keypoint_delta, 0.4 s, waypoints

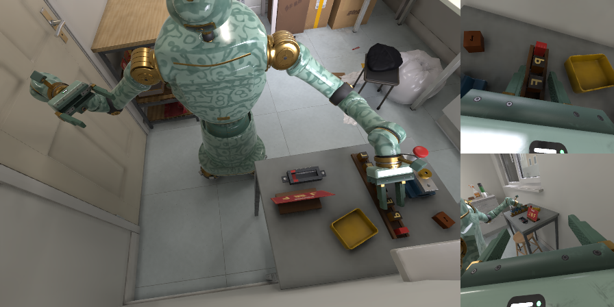R -435 433 425, 89 7 -44, -44 -6 -90, 110. L 436 689 196, 10 59 -80, -99 -1 -13, 42. Base. Camera 732, -8 86 50, 100 9 0

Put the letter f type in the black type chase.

R500500500 L500505500528499505471499497 B500500500
